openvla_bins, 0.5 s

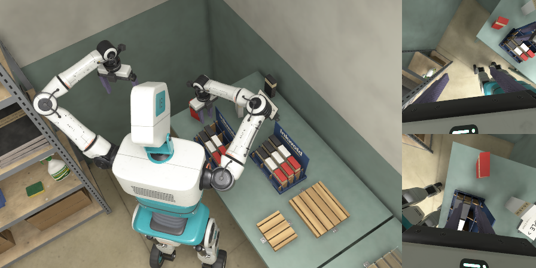R 25 -78 1889, 8 54 84, 78 -55 28, 38. L -337 -181 1691, 8 53 85, 96 18 -20, 128. Base. Camera 1716, -8 -53 -84

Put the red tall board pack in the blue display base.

90 63 171 126 110 99 88 128 128 128 128 128 128 255 128 128 128
